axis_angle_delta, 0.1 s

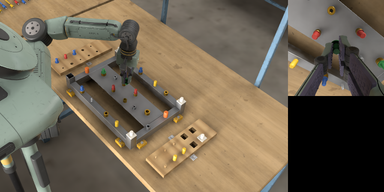R 635 -29 123, 0 1 -100, -49 87 1, 9. Base. Camera -139 -736 1146, 54 42 -73, 67 -74 6

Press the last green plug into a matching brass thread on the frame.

position: -1.0 -5.4 0.1; rotation: -1.00 -0.09 -0.01 0.4; gripper: 0.0
